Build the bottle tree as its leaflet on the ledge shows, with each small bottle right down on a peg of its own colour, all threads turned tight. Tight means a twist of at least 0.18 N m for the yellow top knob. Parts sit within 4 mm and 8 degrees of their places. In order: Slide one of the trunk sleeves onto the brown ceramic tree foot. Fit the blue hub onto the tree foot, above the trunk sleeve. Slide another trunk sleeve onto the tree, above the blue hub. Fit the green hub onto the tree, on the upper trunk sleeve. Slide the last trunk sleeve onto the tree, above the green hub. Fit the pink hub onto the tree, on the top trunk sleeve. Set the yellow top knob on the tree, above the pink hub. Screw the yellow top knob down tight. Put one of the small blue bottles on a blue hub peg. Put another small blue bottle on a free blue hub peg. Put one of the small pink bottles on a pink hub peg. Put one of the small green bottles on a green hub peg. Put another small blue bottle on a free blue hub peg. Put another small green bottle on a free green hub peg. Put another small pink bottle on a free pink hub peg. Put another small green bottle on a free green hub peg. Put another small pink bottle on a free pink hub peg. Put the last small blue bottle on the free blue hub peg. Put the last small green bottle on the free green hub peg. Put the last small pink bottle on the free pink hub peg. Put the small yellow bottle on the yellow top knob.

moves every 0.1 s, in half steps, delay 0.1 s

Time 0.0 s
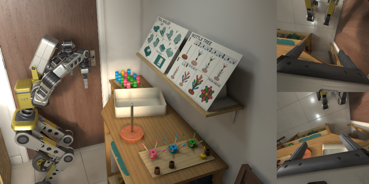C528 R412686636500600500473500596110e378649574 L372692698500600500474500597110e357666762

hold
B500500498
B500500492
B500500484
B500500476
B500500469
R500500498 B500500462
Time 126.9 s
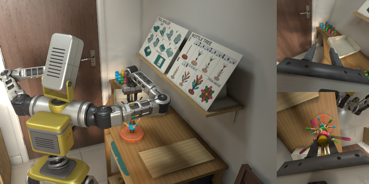C528 R491695587500600500405500468031e530659529 L398663627532546583593500463046e310654589

R498500500500582500500
R498500500500600500500e500492498
R498500500500602500500
R498500500500604500500
R498500500502604500500
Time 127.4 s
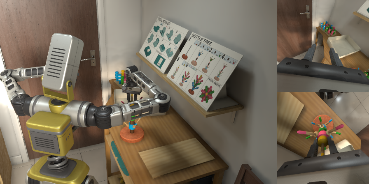C528 R491695587500600500411500545031e530658529 L398663627532546583593500463046e310654589

R498500500502604500500
R498500500500604500500
R498500500500604500500e500492498
R498500500500602500500
R498500500502602500500
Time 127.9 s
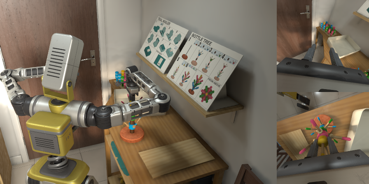C528 R491695587500600500477500597031e530657528 L398663627532546583593500463046e310654589

R500500500502604500500
R500500500500604500500
R500500500500604500500e500490496
R498500500500604500500
R498500500500604500500
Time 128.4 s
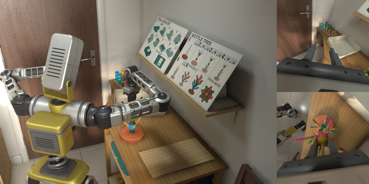C528 R491696587500600500574500567031e530655528 L398663627533546583593500463046e310654589

R500500500500604498500
R500500500500604498500
R500500500502604498500
R500500500502604498500e500492496
R498500500500604498500
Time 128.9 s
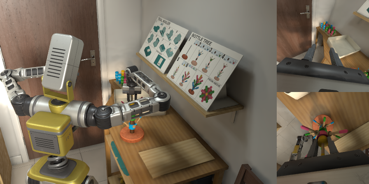C528 R491696587500600500597500477031e530655528 L398663627533546583593500463046e310654589

R498500500500604500500
R498500500500604500500
R498500500500598500500
R498500500500570500500
R498500500500540500500
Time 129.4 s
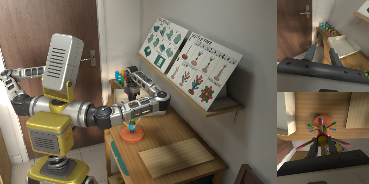C528 R491696587500600500541500409031e530654528 L398663627533546583593500463046e310654589

hold
R498500500500504500500
hold
hold
R498500500500518500500e500494498
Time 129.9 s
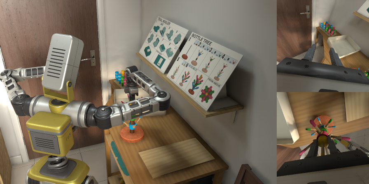C528 R491696587501600500530500405031e530654528 L398663627533546583593500463046e310654589

R498500500500534500500
R498500500500534500500
R498500500500526500500
R498500500500516500500
hold
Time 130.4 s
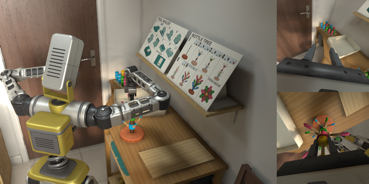C528 R491696587501600500506500400031e530653527 L398663627533546583593500463046e310654589

hold
R498500500500502502510
R498500500500502502508
hold
hold
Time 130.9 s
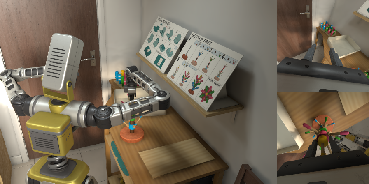C528 R491696587500600500505500400039e530653527 L398663627533546583593500463046e310654589

R502498500
R502488500
R500472500
R500446500
R500426500
R500432500500498498500
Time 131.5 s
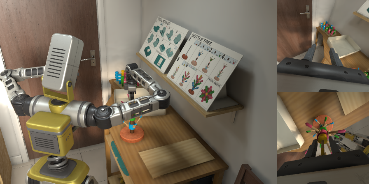C528 R491687587500600500505500400039e529650528 L398663627532546583593500463046e310654589

R500448500500496498500e491472505
R502462500501490494500e492472503
R506470501501482490500e490468501
R508466503503472488500e490462495
R508460503505468486500e489456491
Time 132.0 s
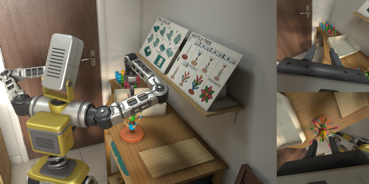C528 R492675587506600501515500401039e527641529 L398663627533546583593500463046e310654589

R508460503507466487500e489456485
R508466503507464487500e492464481
R506472503509464487500e496478484
R502480504511466487500e501492486
R500488504511466489500e503500488 L500500496498502502500
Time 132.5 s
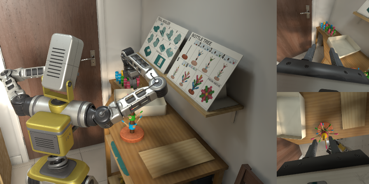C528 R494665588516598512547503412039e525634525 L398663627533546583593500463046e310654589

R498494502511466489500 L503500490494504503500
R496498502513466487500 L506500480487508507500
R492502501513466487500 L509502469481514512500
R490504501513466489500 L512502455476516516500
R490506499513468489500 L515502443474518516500
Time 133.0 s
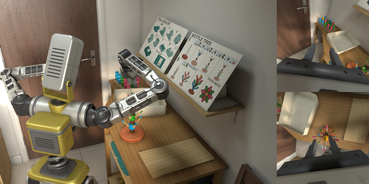C528 R492664588520593529573505432039e527636521 L399663621535557574590502456046e311651590

R492506497515468487500 L518500433474518516500
R490506497515466487500 L517500429472518516500
R488504495515466489500 L519500427472518516500
R489502493515468489500 L519500429474518516500
R491498493515470489500 L516500435476516516500
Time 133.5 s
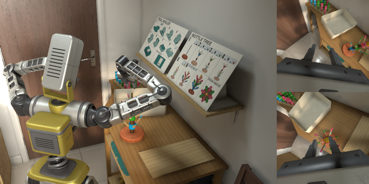C528 R490666587519587546590504456039e530640515 L403663605536576554582502442046e317645592

R493496493513474489500 L511498443479514514500
R494496495509482493500 L508500461483510510500
R496498496505488494500 L506500476489508505500
R498500500502494498500 L503500490
hold
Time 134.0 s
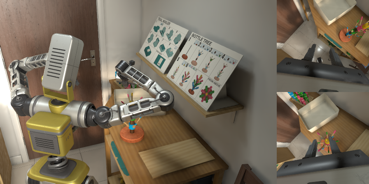C528 R488665586515580559597499476039e532644509 L406663591532588536574500433046e325641594

R500500500 L500500500
hold
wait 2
B500500502
B500500509
B500500520
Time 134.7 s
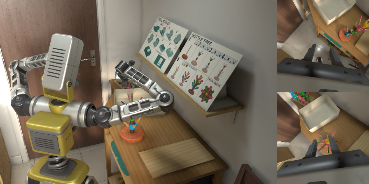C528 R487665587514580559597500477039e532644511 L405663591532588536575500433046e324641594

B500500531
R498500502 L498500500 B500500541
B500500550
B500500558
B500500565
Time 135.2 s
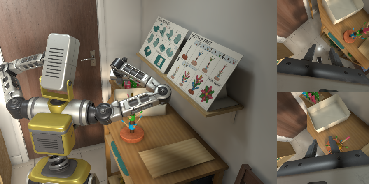C528 R472665599504580560600500494039e529644532 L391663590526588541584500446046e310641579

L498500500 B500500571
R498500500 B500500575
B500500578
B500500580
B500500580
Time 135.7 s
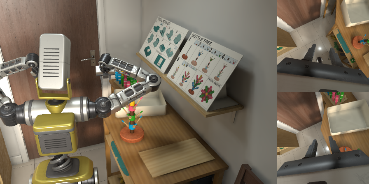C528 R442665615487580559598500522039e516644566 L367663583513588546596500472046e293641550

B500500578
B500500575
B500500570
B500500565
B500500558
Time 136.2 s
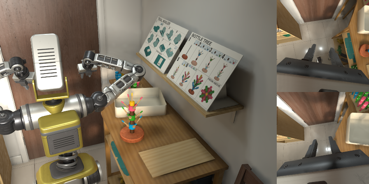C528 R410665621471580553588500548039e495644595 L346663570500588548600500500046e284641517

B500500550
R502500500 B500500540
L502500502 B500500531
B500500521
R502500500 B500500510
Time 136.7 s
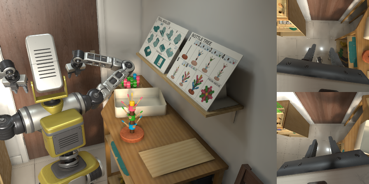C528 R394665621464580548580500560039e481644607 L338663561493588548599500514046e284641501

B503500500
B510500492
R500500502 B519500485
B528499479
L500502504 B536499474
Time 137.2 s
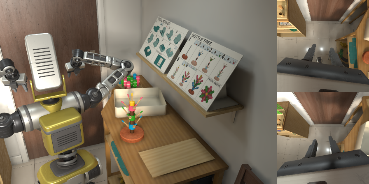C528 R394665627466580550582500557039e481644610 L336663569495587548599500510046e279641511

B544499468
R500502502 B551499463
R500502502 B557498459
B561497455
B565497452
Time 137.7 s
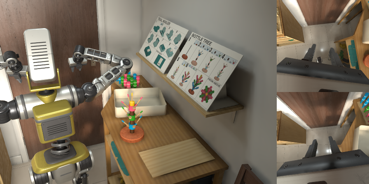C528 R396665648472580554589500546039e480645618 L331663598501588548600500498046e269641542

B568497450
B569497449
B570496448
R502500500 B569496449
R502500500 B567497451
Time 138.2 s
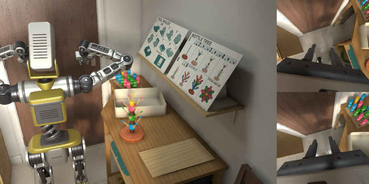C528 R404665679483580558596500528039e481645633 L331663643510588547598500479046e259641599

B564498453
B559498456
B554498460
B548498464
B541498469
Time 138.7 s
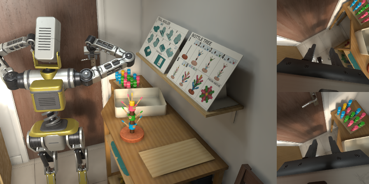C528 R416665704493580560599500512039e484645647 L338663681518588545593500463046e260641651

B533499475
B525500482
R498498500 B516500488
B507500495
hold
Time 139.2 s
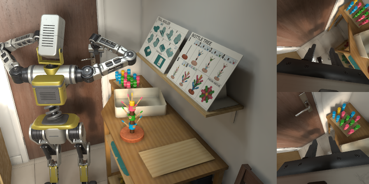C528 R423665715497580560600500505039e487644653 L343663697521588543590500456046e264641677

L498498496
hold
R500502500
hold
hold
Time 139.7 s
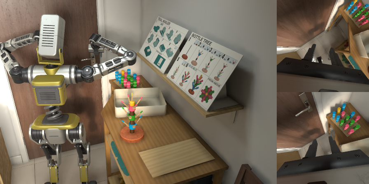C528 R423665714497580560600500505039e487645653 L342663696521588543590500456046e264641677

R505508507498500500509
R510518517494502499500
R521534532490502499500
R528548545488502501500
R535560555488502501500
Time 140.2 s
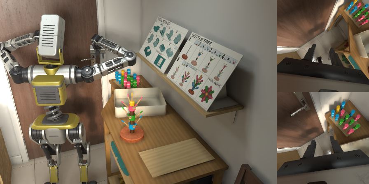C528 R427672721498584555600500503048e487647655 L342663697521588543590500456046e264641677

R540566562490502499500
R542568564490502499500
R542568564490502499500
R542568566490502499500
R542566566490502501500e487506527
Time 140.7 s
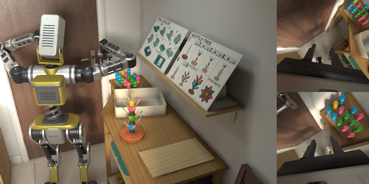C528 R438690738499589546600500502048e486652660 L342663696521588543590500456046e264641677

R540566566492502501500
R540566566492502499500
R540568564492502499500
R540566566492502499500
R540566566492502499500
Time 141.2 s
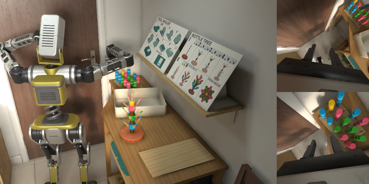C528 R449709756500593537600500500048e480655670 L342663697521588543590500456046e264641677

R540564566492502499500
R537560560492502501500
R531552553492502501500
R521536538
R512520525498500500500
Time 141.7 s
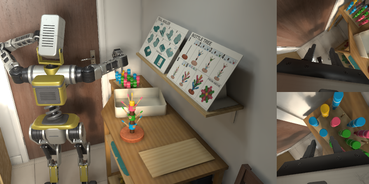C528 R458724769500595530600500498048e471661681 L342663697521588543590500456046e264641677

R505508513
hold
hold
hold
hold
R500510502
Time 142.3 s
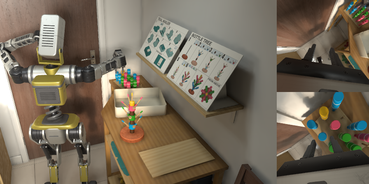C528 R459725772500595530600500498048e467663684 L342663697521588543590500456046e264641677

R499522506
R499540512
R499550516
R499546514
R501530510
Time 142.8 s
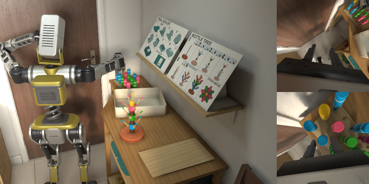C528 R459735775500595530600500498048e463668688 L342663697521588543590500456046e264641677

R502514504
hold
hold
R500500500500502498480
hold
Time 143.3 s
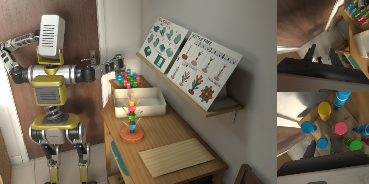C528 R459737775501595530600500498031e462669688 L342663697521588543590500456046e264641677

R500500500500500500500
R500500500
R500498500500500500495
R500488500
R500472500
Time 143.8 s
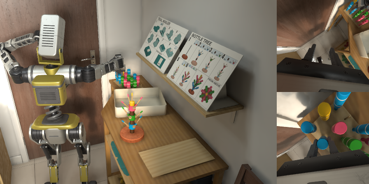C528 R459736775501595530600499498031e462669688 L342663697521588543590500456046e264641677

R500452500
R500440500498500502500
R496444498497498506500
R489454493495494510500
R474452479493492515500
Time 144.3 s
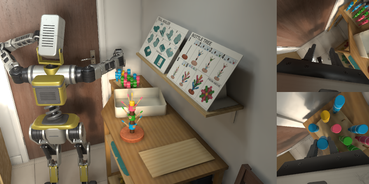C528 R458724775498596529600502499031e463664688 L342663697521588543590500456046e264641677

R455444464490490523500e522474480
R440438450490488525500e531472471
R433438442490488523500e533476467
R429440439490490521500e529478471
R430440437490490521500
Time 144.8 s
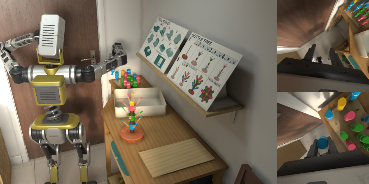C528 R442707761475595518597524508031e471656681 L342663697521588543590500456046e264641677

R428440437492490519500
R428440437492492519500
R428440437490492519500
R429440439490492519500
R429440439492492517500
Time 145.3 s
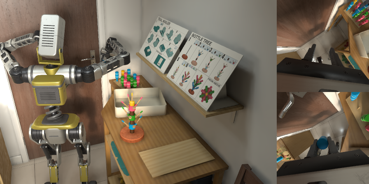C528 R423691744458590509590541513031e476653675 L342663697521588543590500456046e264641677

R429438439492492517500
R429436439492490519500
R433436440492490519500
R439440444492492517500
R446446451492492517500e498484498
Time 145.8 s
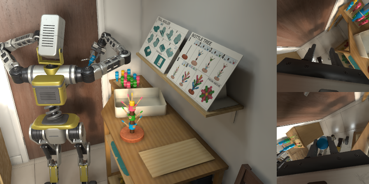C528 R405674728443582499581556517031e477650673 L342663697521588543590500456046e264641677

R459462466493494513500
R476478480495496508500
R489490491
R496496498
hold
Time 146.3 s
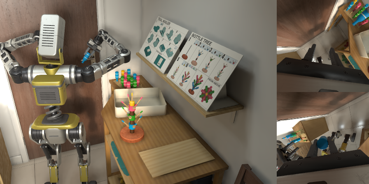C528 R399668723438578494577562517031e476648673 L342663697521588543590500456046e264641677

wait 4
R500502500
hold
hold
hold
B500500499
B500500495
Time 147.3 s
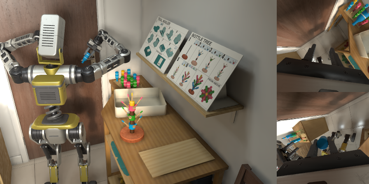C528 R399668723438578494577562517031e476648673 L342663697521588543590500456046e263641677

B500500488
B500500481
B500500475
R502500498 B500500470
B500500464
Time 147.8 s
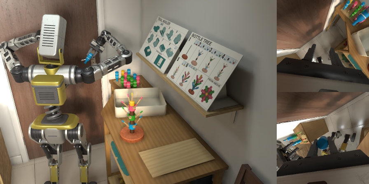C528 R407668720438578499578562511031e481648664 L349663698525588542586500449046e269641684

L502500500 B500500458
B500500452
B500500447
B500500443
B500500438
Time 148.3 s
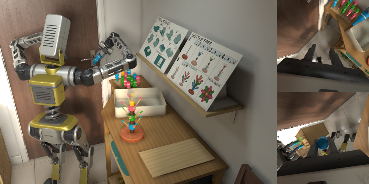C528 R427668710439578511579562497031e488648642 L365663699532588536575500434046e284641701

B500500434
B500500430
B500500427
R502498498 B500500423
B500500421
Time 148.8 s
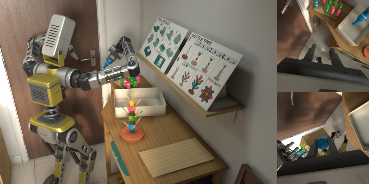C528 R451668690444578526575562476031e492648607 L389663696540588526555500416046e311641719

B500500419
R500500500500502500500 B500500417
B500500416
L500500498 B500500415
B500500415
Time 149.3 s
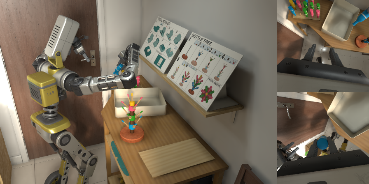C528 R471668659455578543563562453031e484648568 L414663684546588513526500404046e347641731

B500500415
B500500416
B500500417
B500500419
B500500420
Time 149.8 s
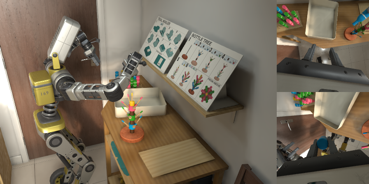C528 R480668623471578555545562436031e464648533 L434663665548588497495500400046e385641730

B500500423
B500500426
B500500430
R500500502 B500500433
B500500437
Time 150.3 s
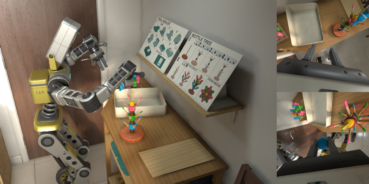C528 R479668591487578561526562426031e439648508 L446663644546588484468500405046e417641720

B500500441
B500500446
B500500452
B500500457
R500500502500498500500 L500500502 B500500463
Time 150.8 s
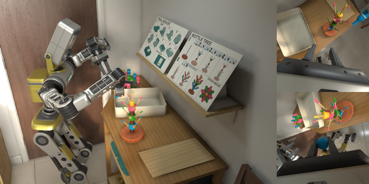C528 R473668569499578562511562422031e417648496 L451663628542588476450500414046e437641708

B500500468
B500500474
B500500481
B500500487
R500500502 L500500502 B500500493
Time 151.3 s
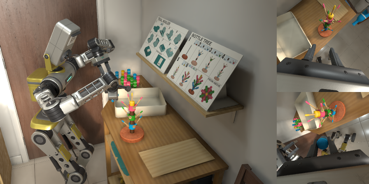C528 R468668560505578562505562422031e407648492 L452663620539588472442500419046e445641701

hold
hold
hold
hold
R506508497
R517518494
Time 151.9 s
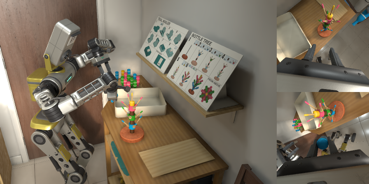C528 R468668560505578562504562421031e406648492 L452663620539588472442500419046e445641701

R533532487498500500500
R550544483
R564552482
R576556485
R577560497
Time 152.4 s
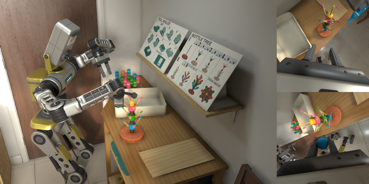C528 R481679556504579561505561421031e415652496 L452663620539588472442500419046e445641701

R573566511
R565572518500500498500
R557578517
R547576514502500500500
R537568509
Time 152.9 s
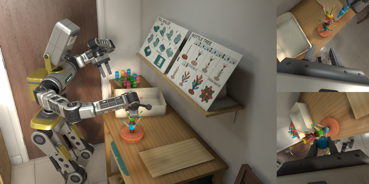C528 R497696558504579562505561421031e425659505 L452663620539588472442500419046e445641701

R524548506
R514528503
R508512501
hold
R500500500
